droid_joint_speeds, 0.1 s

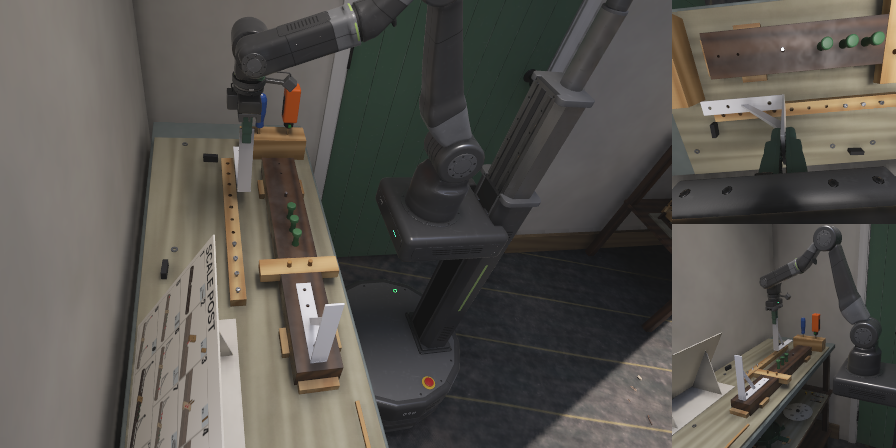R joints 1 32 82 0 66 -1, 556 -74 242, 1 0 -100, 0 100 0, 4. Torso joints 522. Base. Camera 645 829 871, -27 -67 -69, -96 21 17

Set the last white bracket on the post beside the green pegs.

[-0.21, -0.47, 0.56, 0.00, -0.09, 0.21, 1.00, 0.000, 0.000, 0.000, 0.00]
